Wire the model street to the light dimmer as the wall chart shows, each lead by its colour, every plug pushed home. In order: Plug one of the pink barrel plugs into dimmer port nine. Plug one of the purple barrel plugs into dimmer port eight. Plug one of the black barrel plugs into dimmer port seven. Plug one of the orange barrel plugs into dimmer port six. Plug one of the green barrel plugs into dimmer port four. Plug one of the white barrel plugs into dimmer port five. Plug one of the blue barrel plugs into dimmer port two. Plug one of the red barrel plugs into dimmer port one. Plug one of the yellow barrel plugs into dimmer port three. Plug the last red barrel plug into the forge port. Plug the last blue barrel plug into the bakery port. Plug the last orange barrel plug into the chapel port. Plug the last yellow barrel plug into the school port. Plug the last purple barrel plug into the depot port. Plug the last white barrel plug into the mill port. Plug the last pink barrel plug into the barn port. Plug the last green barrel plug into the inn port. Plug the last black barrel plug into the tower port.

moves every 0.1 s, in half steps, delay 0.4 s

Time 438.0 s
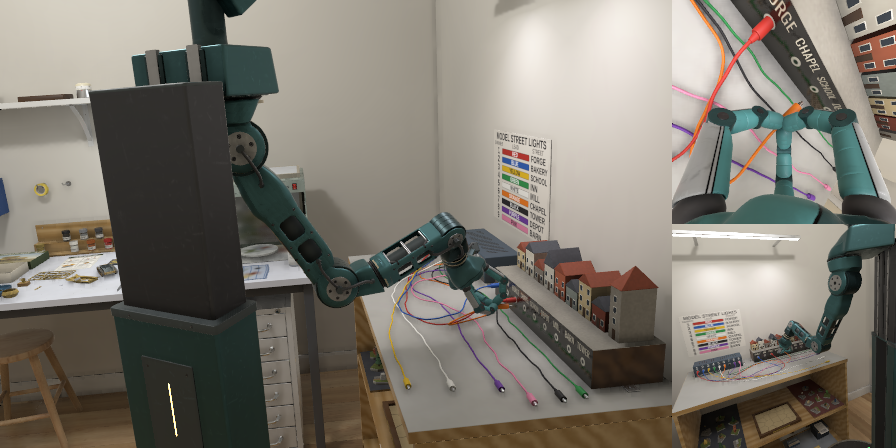C514 R586628548563578496534468411001t500491637i506503635m491505637e493598522

R510506500i493496494m511494491
Rt500509494i493496495m510494492
hold
hold
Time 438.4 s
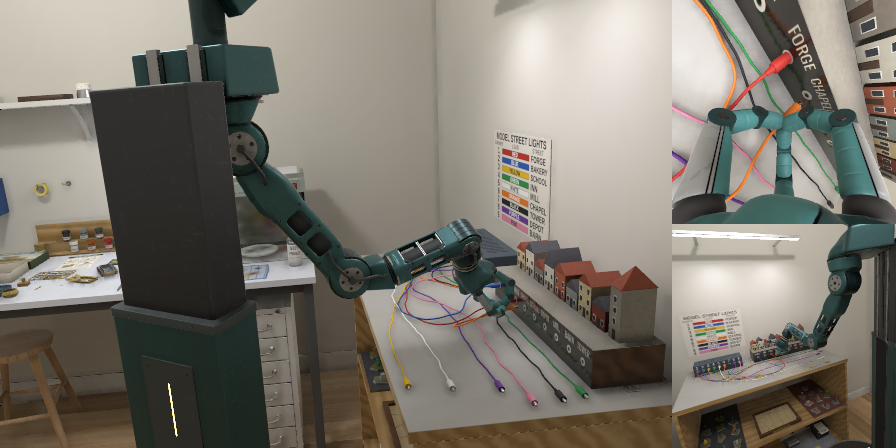C514 R593633554563577505545468417001t500491637i506503635m491505637e500593523

hold
R506502499
R510502500
R513500500
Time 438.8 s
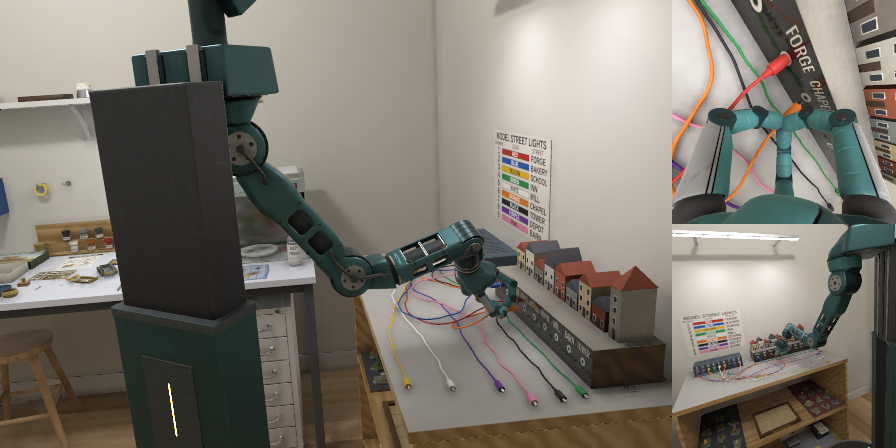C514 R593633554563577505545469416001t500491638i506503635m491505637e501593523

R513500500
R514498501
R519496502500500500500
R523494502t500510493i492495494m512493491
R529494502t500511492i491495492m513493489
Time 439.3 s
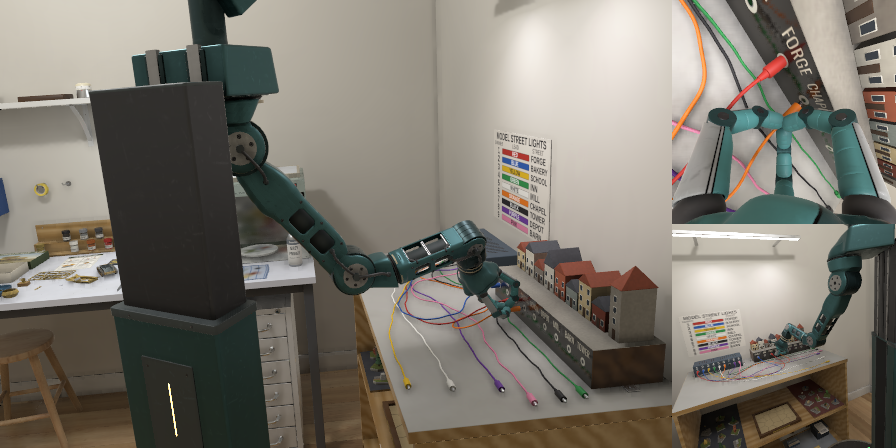C514 R595633554563578505545469416001t500491638i506503635m491505637e502591524

Rt500512491i490494491m514492488
hold
R508500499i490494492
R500500500
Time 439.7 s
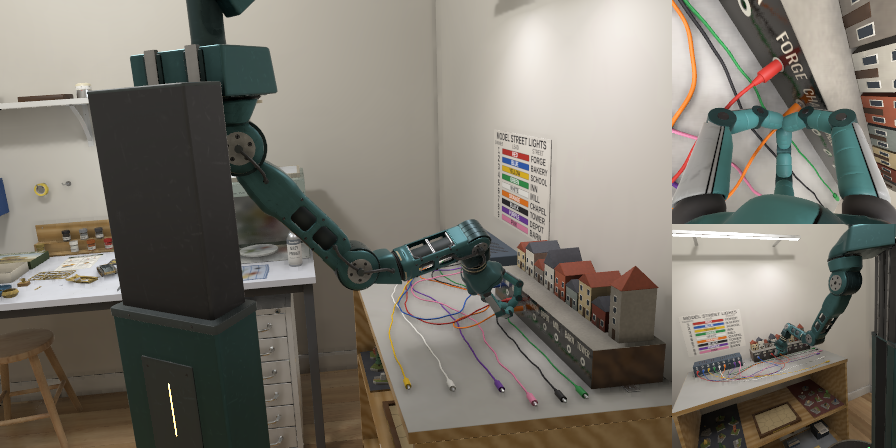C514 R597633554562578505546469417001t500491638i505503635m491505637e505589524

R496502499
R493502500
Rt500509494i493496495m510494492
R494500498t500510493m511494491
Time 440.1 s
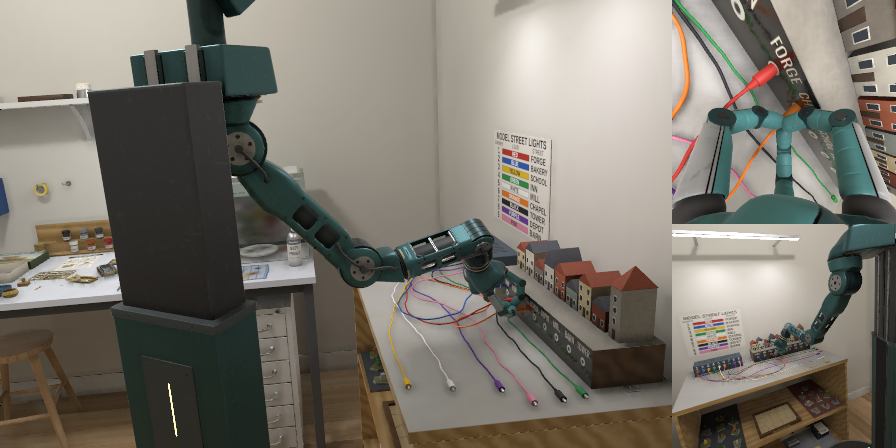C514 R598633554562578505545469417001t500491637i505503634m491505637e506589524

Rt500511492i491495493m512493489
Rt500512491i490494491m513492488
Rm514492488
Rt500508493i494496494m510494491
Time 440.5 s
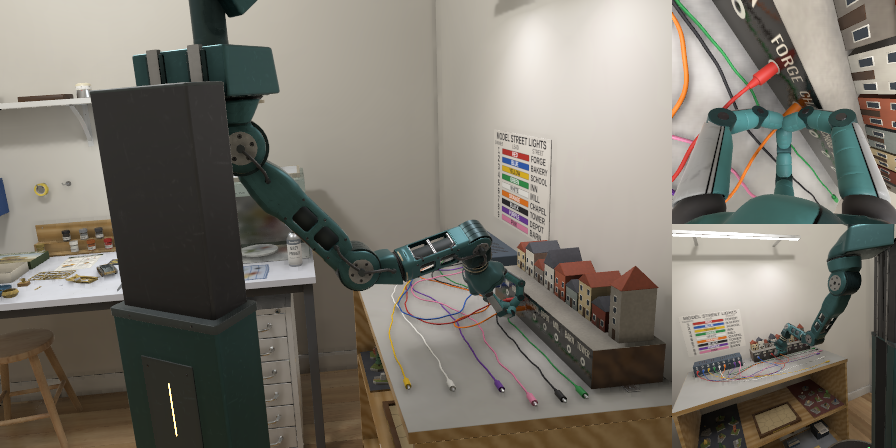C514 R598633554563577505545469416001t500491638i505503635m491505638e505590524

Rt500500497i501501499m502499496
Rt500494499i507504501m496502498
Rt500494499i508504502m495503499
Rt500494500
R499500502t500498500
hold
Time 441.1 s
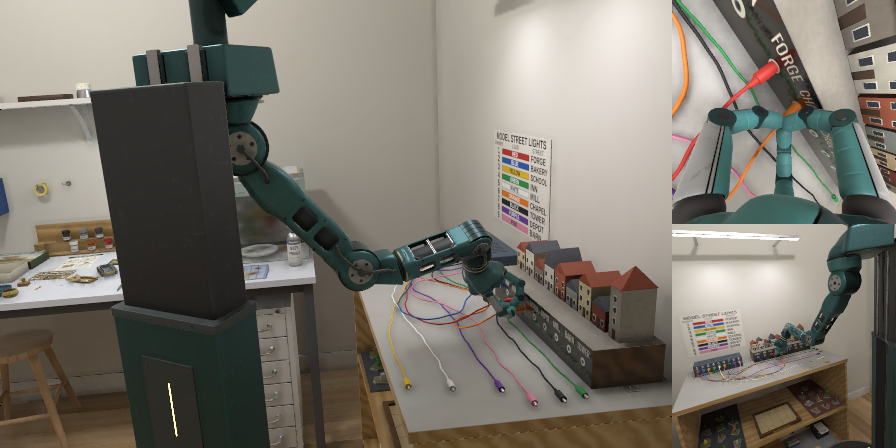C514 R598633554563577505545469416001t500491637i506503635m491505637e505590524

R500500500
R496486499m501500500
R490472497500502500500
R472466487500512500500
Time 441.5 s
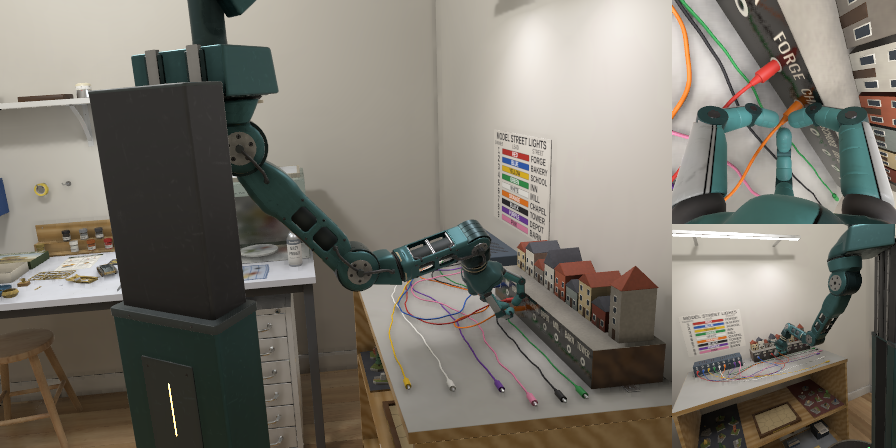C514 R597633554563578505545469416014t500484636i513507636m486508636e504590524

R452468474500524500500
R434478458502538501500
R424492448502548501500
R419498444500552503500
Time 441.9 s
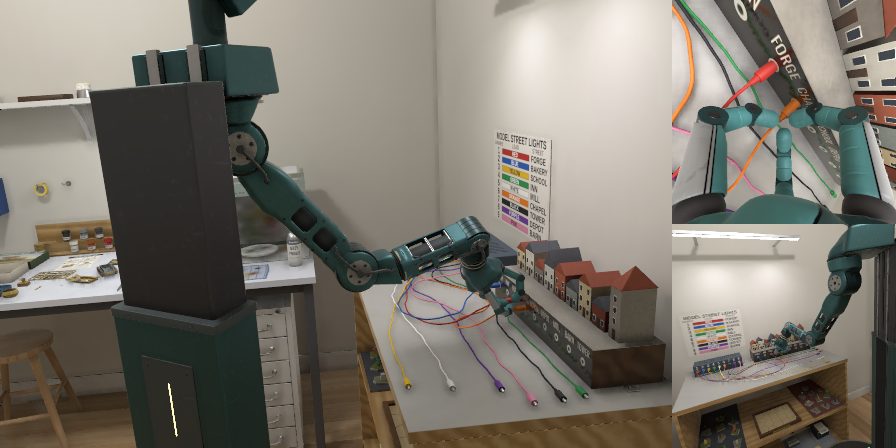C514 R597631554563578505545469416014t500484636i513508636m486508636e504591524

R419500441500552503500
R421500442502552501500
R421502442500554500500
R422502441499554502500
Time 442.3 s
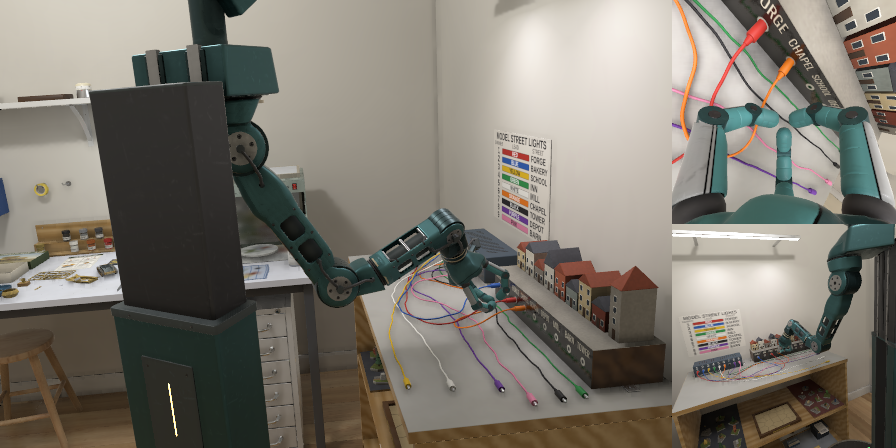C514 R583626545561578489522470407014t500484636i513508636m487508636e491599522

R422502441500552503500
R422502441500552503500
R422502441500554503500
R422502441500554503500
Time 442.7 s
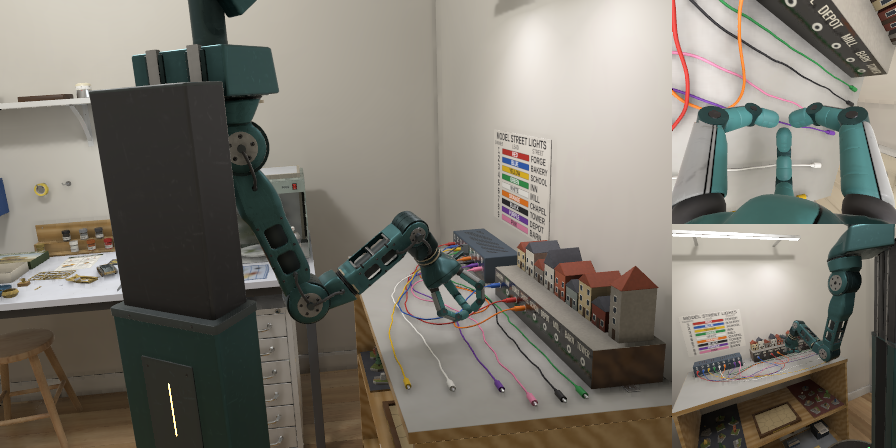C514 R565626531552579467485471406014t500484636i513508636m487508636e476605519

R423502442499552502500
R425504443499550502500
R430504447500548503500
R443502457500540503500
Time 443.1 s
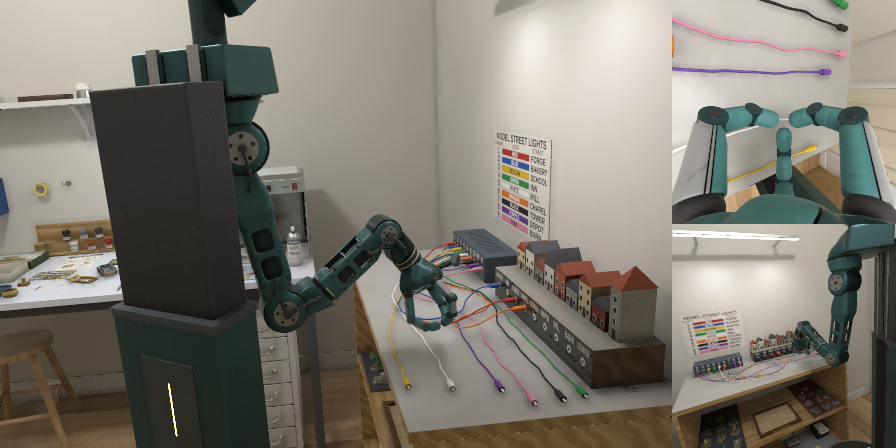C514 R548626518534580451450471418014t500484636i513508636m487508636e464608517

R459502469499528502500
R478502483499516502500
R492500494
hold
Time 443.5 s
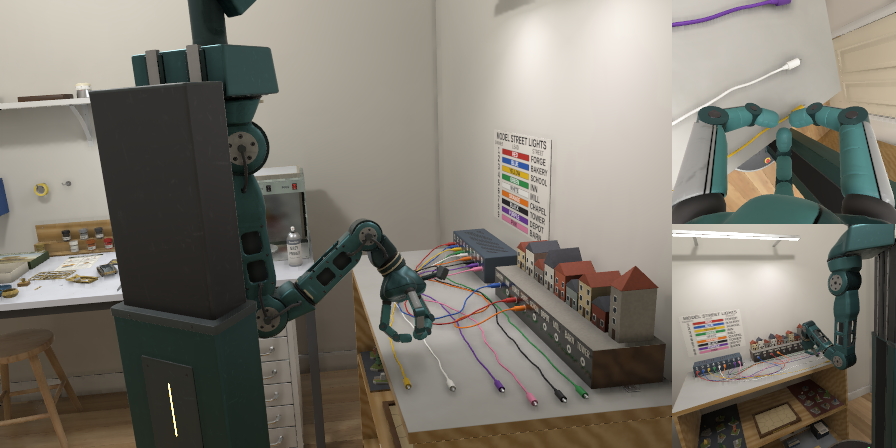C514 R533626507516581443426471439014t500484636i513508636m487508636e455608514

hold
R502512494
R502524484
R502538474500502500500
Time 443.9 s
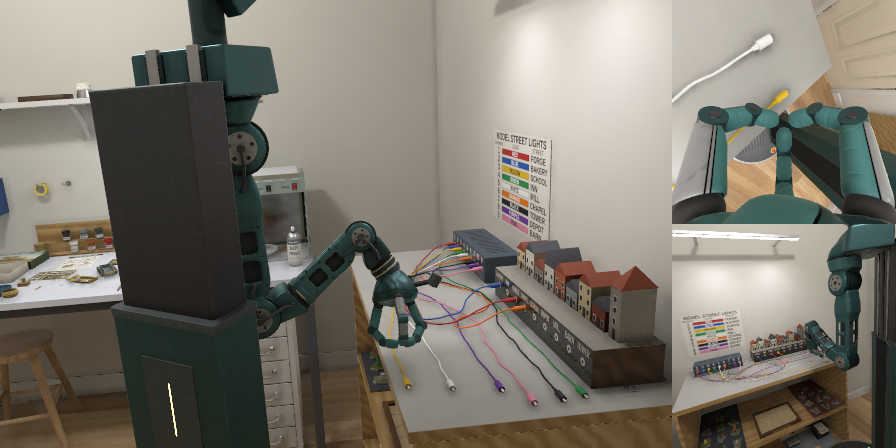C514 R525627501504581442417470453014t500484636i513508636m487508636e453609514

R502548471
R501548478
R501540486
R499532494
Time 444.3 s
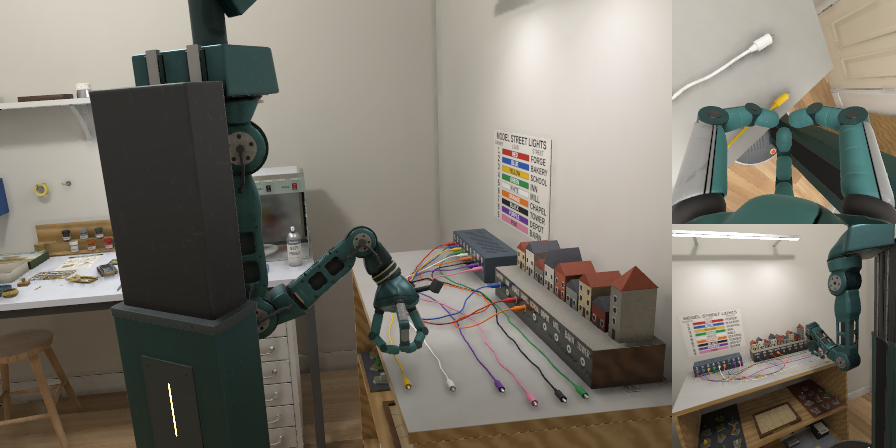C514 R525629499504581441417470453014t500484636i513508636m487508636e451609513

R500524500
R502514501
R500508500
R500506500500502500500t500499501
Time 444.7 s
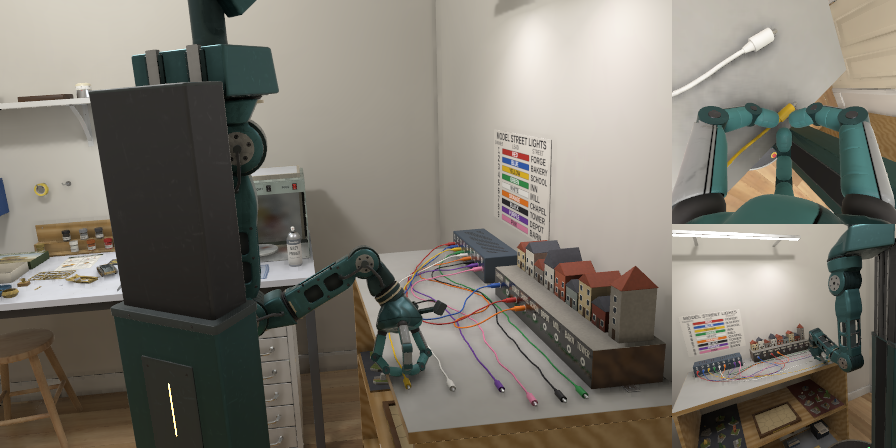C514 R525640494503581441416470454014t500484636i513508636m487508636e447608513

Rt500504501i496497500m504498500
hold
Rt500504501i496497500
Rt500502500i499500500m505497500
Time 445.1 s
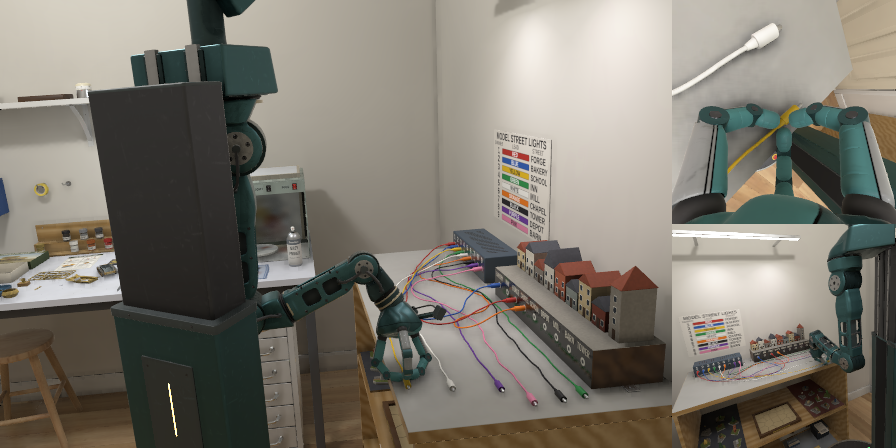C514 R526642494504581442416471454013t500486636i513508636m487507636e446608513

Rt500500499
Rm505497499
Rm505497499
Rm505497499
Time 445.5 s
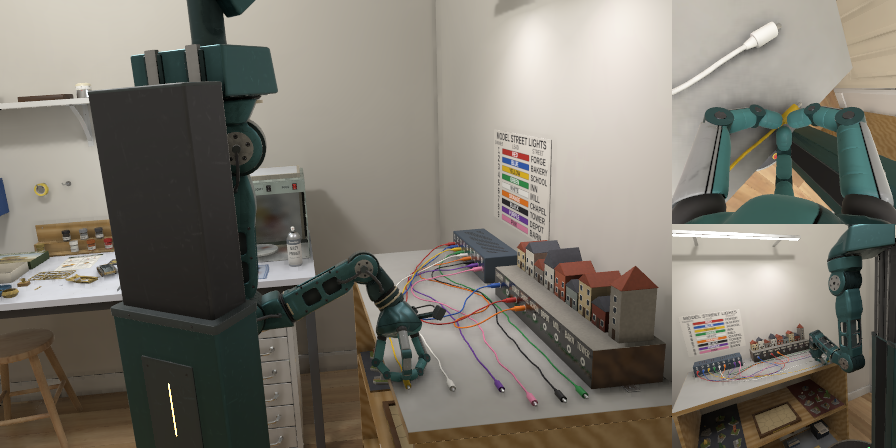C514 R525642494504581442416471454008t500489637i511507637m489507637e446608513

Rt500504498i495497496m505497496
hold
Rt500505497i495497496m505497495
Ri497498499m506496495
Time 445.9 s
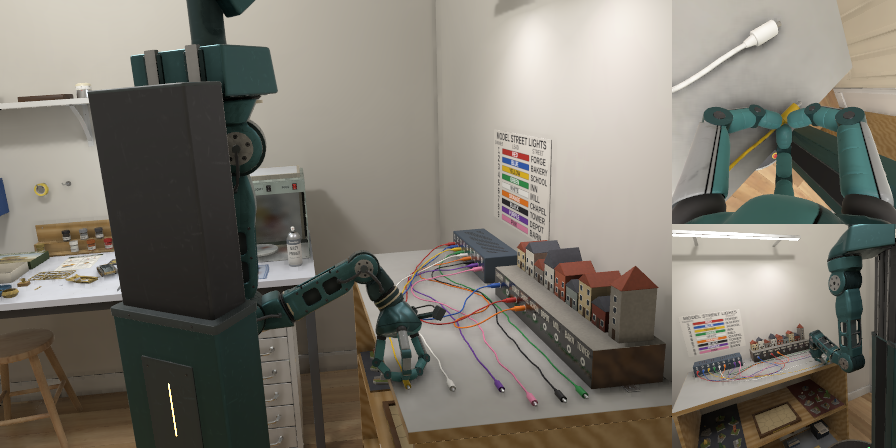C514 R525642494503581442416470454007t500488636i512507637m491505637e446608513

Rt500505497i496498499m507496495
Ri497498498m508495494
Rt500506496i496498498
R504498498t500507496i496497497m510494493
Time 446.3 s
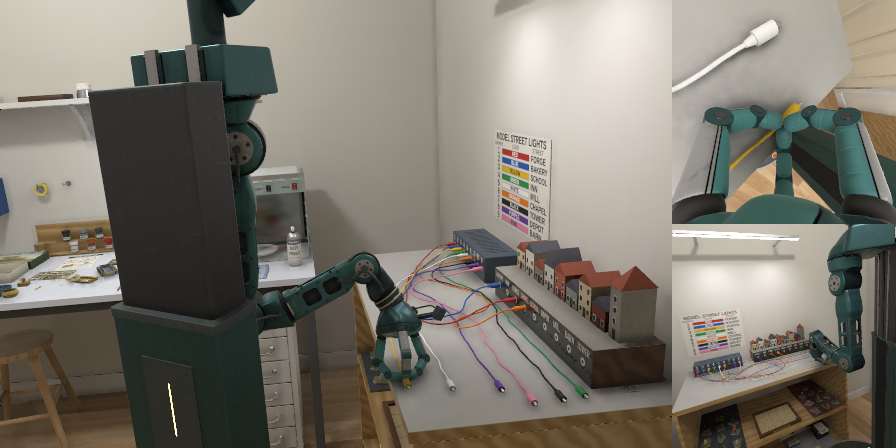C514 R525642494503581442416470454003t500489636i507504633m491505637e446608513

R503482500
R508458503498496499500t500508495i494497497m511494492
R516436512498486499500t500507495i495497497
R533440525498474499500
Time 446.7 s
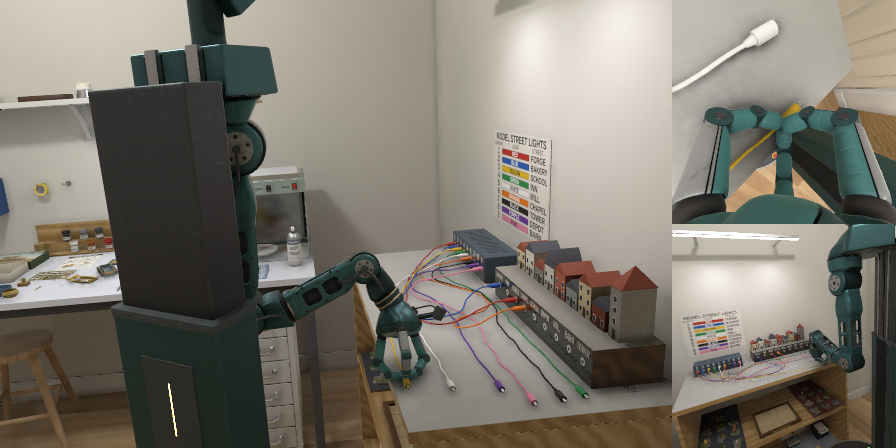C514 R525642494503581442416470454002t500489636i506503633m491505637e446608513

R554462541498458499500t500508495
R567482551498448499500
R572488554498446499500t500509494i494496495m512493490
R573490553498446499500t500510493i492496494m514492489
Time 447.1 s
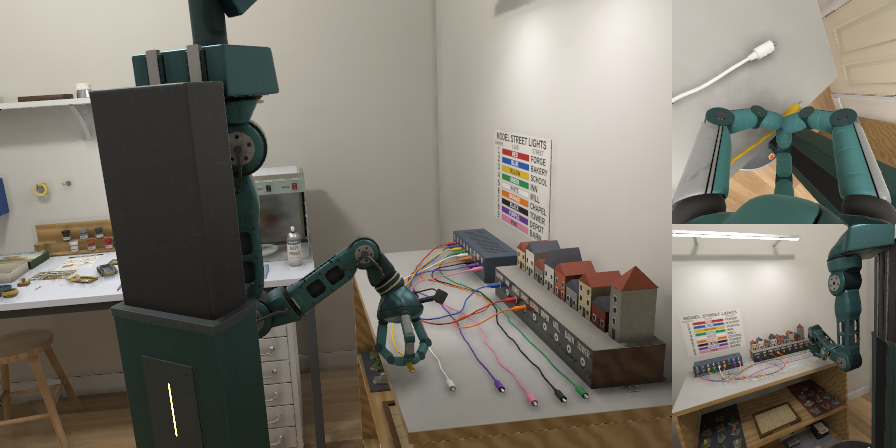C514 R528632496508581442419471448001t500490637i506503634m491505637e449609513

R571492552501446498500t500510492i491495493m515491488
R570494550501446498500
R570496550500446497500t500511492
R571500552500444497500
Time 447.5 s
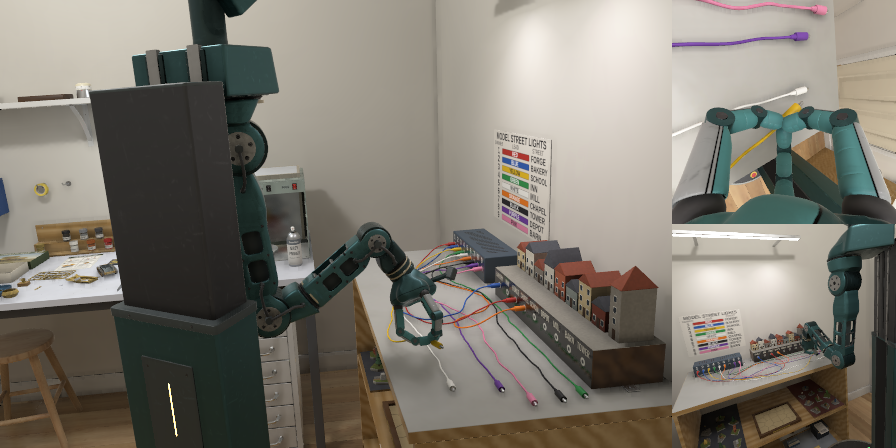C514 R543627507530580448444470423001t500490637i506503634m491505637e458608515

R571502552498444499500
R573502550498444499500
R573504550501446498500
R573506550501446498500
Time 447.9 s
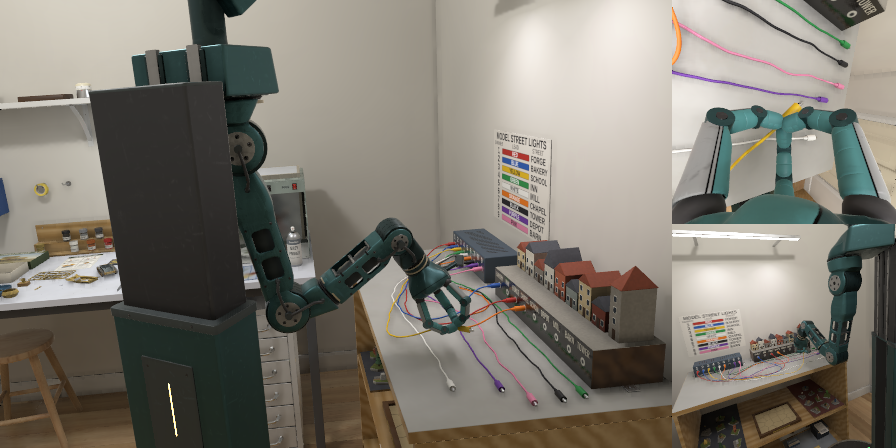C514 R559626519549579463479470407001t500490637i505503634m492505638e468607516

R573508550498446499500
R569512542498454499500
R564518528500468500500
R554520515500482500500
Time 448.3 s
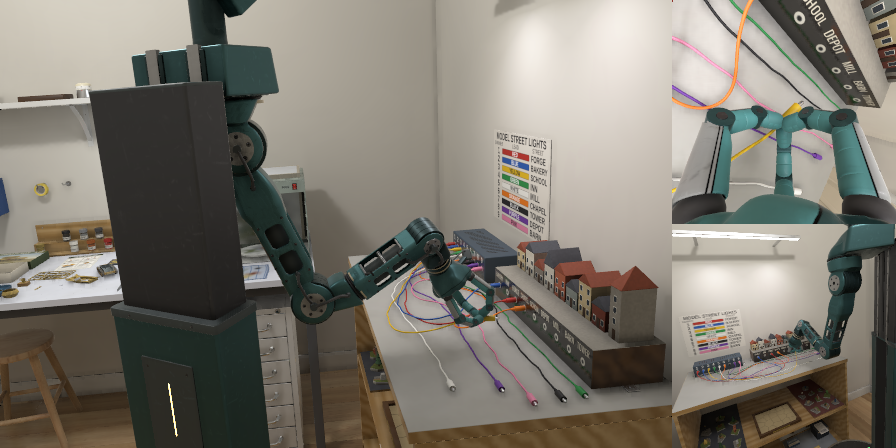C514 R575627531561578486518469406001t500490637i505503634m492505638e481603517

R540520507
R525514504
hold
R500502500t500509493i493496494m513492489
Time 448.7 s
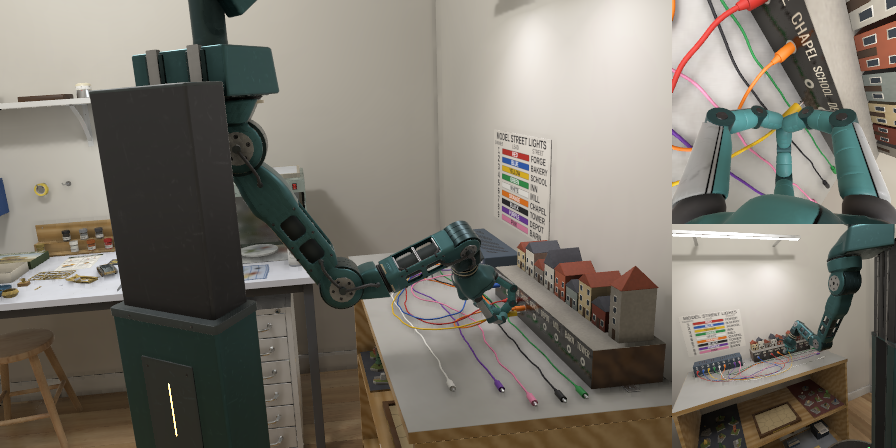C514 R590631539562578503544469416001t500490637i505503634m492505638e496596517

Rt500508494i494497496m512493491
hold
hold
R507500500
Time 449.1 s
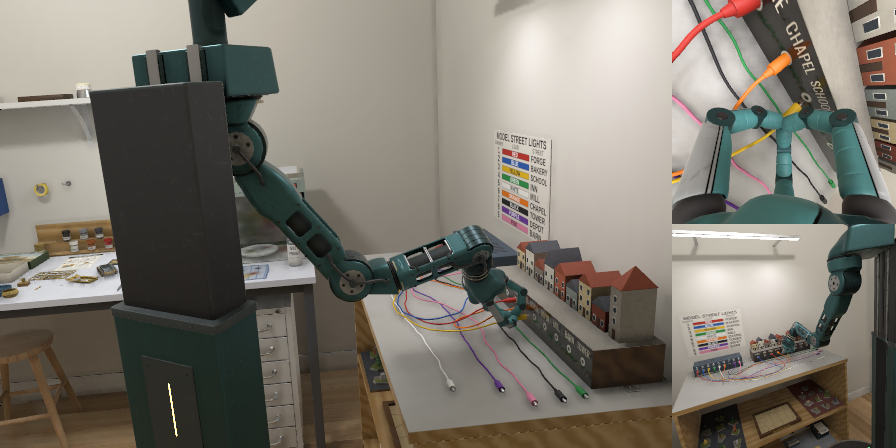C514 R594633540562578504545468417001t500490637i505503634m492505638e501593518

R513500500
R514500501
R514500501
R513498502
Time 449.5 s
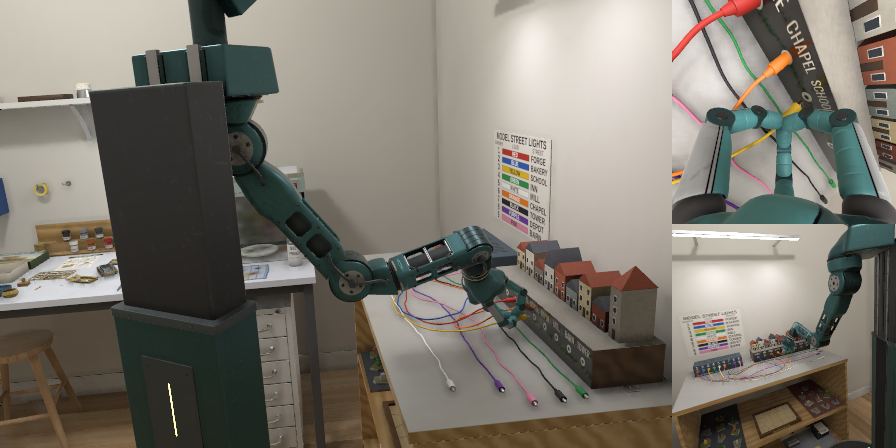C514 R594633540562578504545468417001t500490637i505503634m492505638e501593518

R516494502
R523492502t500509494i493496495m513493490
R529492502t500510493i492495494m514492489
R526494502t500511492i491495493m515491487
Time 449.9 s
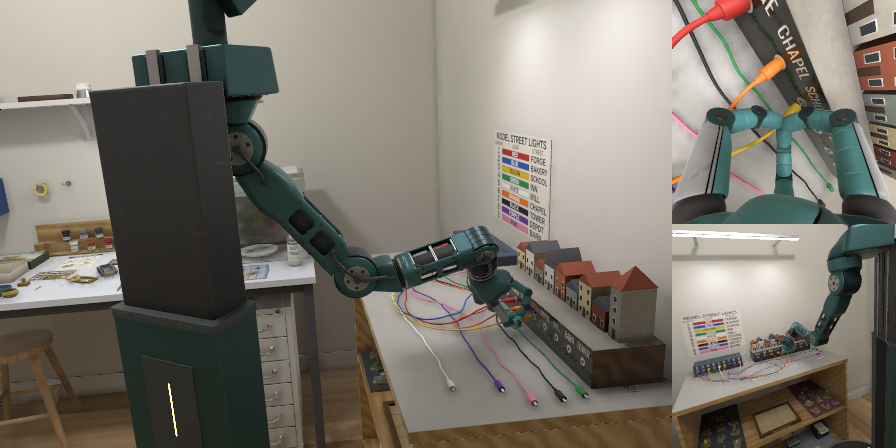C514 R597634540562578504545469417001t500490637i505503634m492505638e504591518

hold
R509498502
R502500501
R497500500
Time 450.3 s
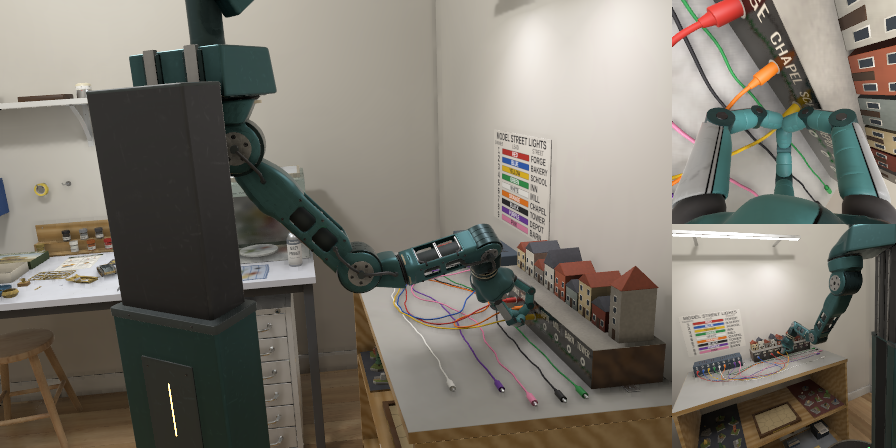C514 R599633541562579504546469417001t500490637i505503634m491505638e507589518

R494500501
R493500500t500510493i493496494m514492489
Rt500508494i494497496m512493491
Rt500509493i493496494m513492489
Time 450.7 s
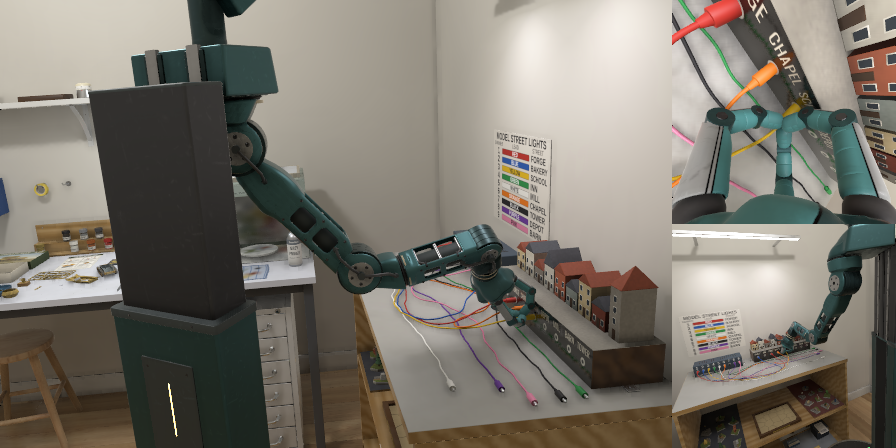C514 R599633541562578504545468417001t500490637i505503634m491505638e506589518

Rt500510492i491495493m515492488
Rt500511492
Rt500507494i495497495m510494491
Rt500500497i502501499m502499495
Rt500495499i507504502m496502498
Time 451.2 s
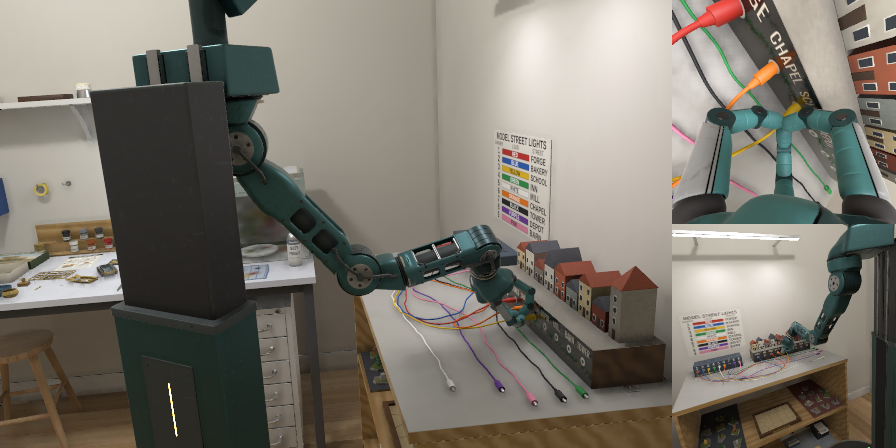C514 R599633540563578504545468417000t500490637i505503635m492505638e505590518

Rt500494499i508504502m495503498
Rm495503500
R500500500
Rm499501501
R500498500
R496484499
R490470497500502500500t500501500i501501501
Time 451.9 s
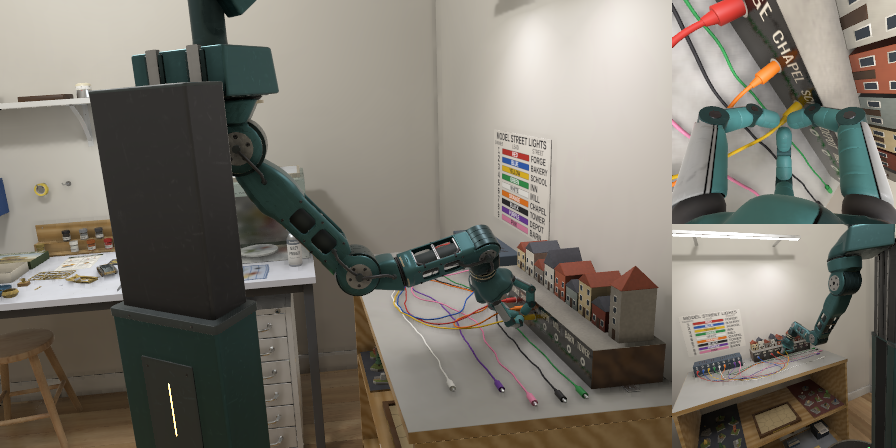C514 R598633541563578504545468417012t500485636i512507636m488507636e505590518

R479466482502518501500
R469470464502536501500
R463482452502548501500
R463492447502554501500
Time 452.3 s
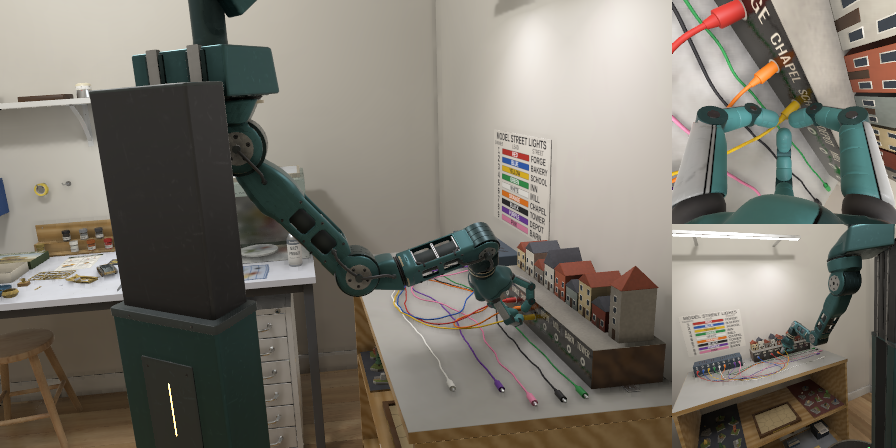C514 R598631540563578504545468417015t500484636i513508636m486508637e505590518

R465500443502558501500
R465500443500558500500
R465500443499558502500
R466502442500558503500
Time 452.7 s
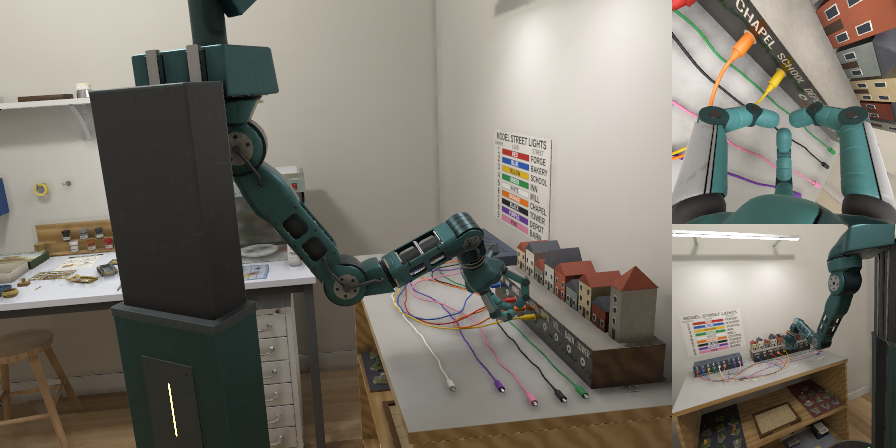C514 R591625532561578488521470407014t500485636i513508637m486508637e498595517

R466502442502558501500
R466500442502558501500
R466502442500558503500
R468504443499558502500
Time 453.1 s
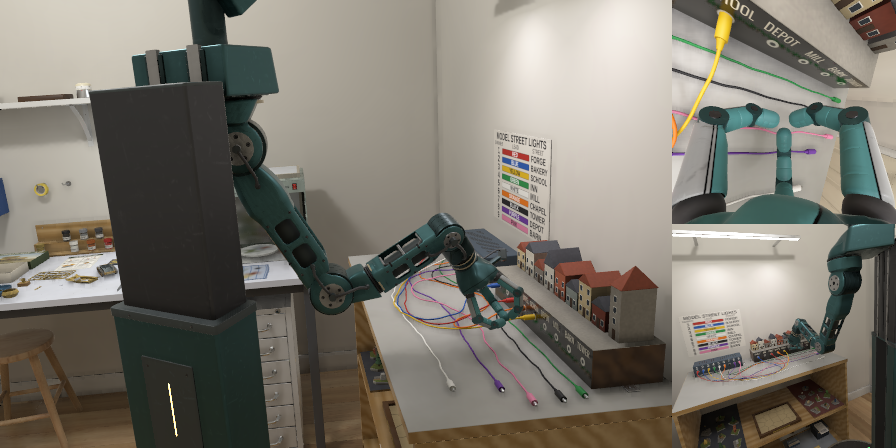C514 R584625520551579467485470406014t500485636i513508637m486508637e491599517

R468504443500558500500
R468502446502554501500
R475500456500542503500
R481500468499532502500
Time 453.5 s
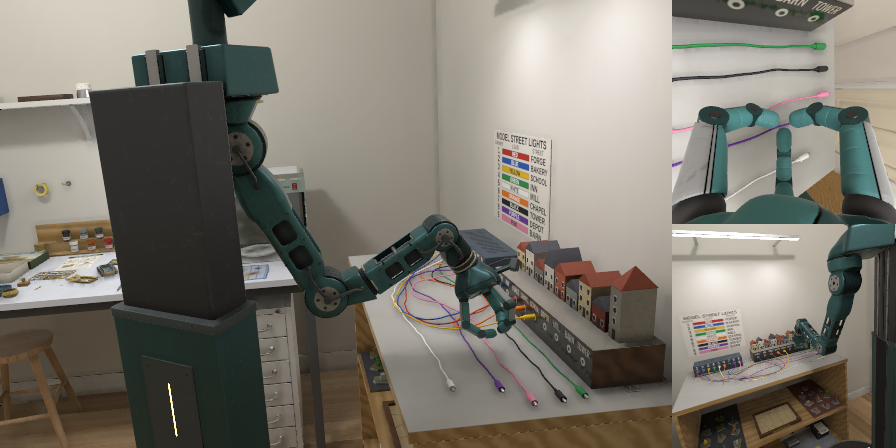C514 R576626507532580450447471420014t500485636i513508637m486508637e488600517

R490502483500518500500
hold
hold
hold
